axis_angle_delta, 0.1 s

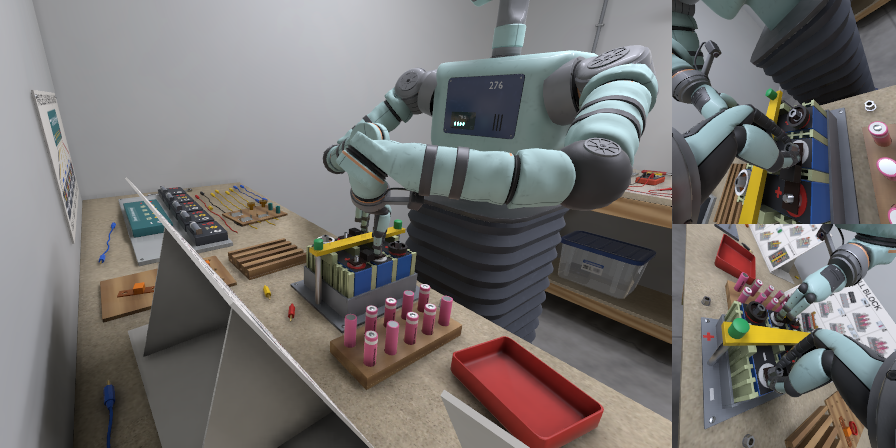R 364 -52 122, -1 0 -100, 76 65 -1, 7, tips 13 25 105, 13 52 106, 5 37 62. L 416 53 121, 0 0 -100, 78 63 0, 5, tips 13 -26 105, 13 -53 106, 5 -36 62. Base. Camera 822 482 378, -54 -77 -34, -82 57 2

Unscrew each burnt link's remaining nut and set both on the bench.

right position: 0.0 0.1 0.0; rotation: -0.01 -0.06 -1.00 9.9; gripper: 0.2; thumb: 0.0 0.5 0.0; index: 0.0 -0.1 -0.1; middle: 0.0 0.0 0.1
left position: 0.0 0.0 0.0; rotation: 0.02 0.00 -1.00 10.3; gripper: 0.3; thumb: 0.0 -0.1 0.0; index: 0.0 0.4 0.0; middle: 0.0 0.0 0.1
base: 0.0 0.0 0.0
